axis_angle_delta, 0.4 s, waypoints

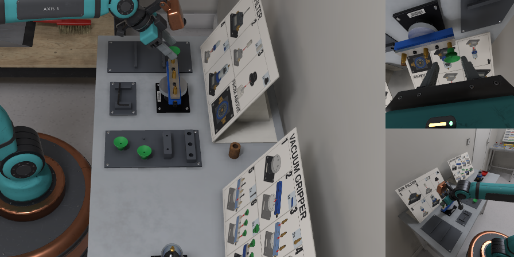R 540 68 152, 65 -3 -76, 5 100 0, 54. Camera 343 -1339 1370, 13 66 -74, 99 -12 7

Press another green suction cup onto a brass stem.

position: -5.9 -14.2 0.8
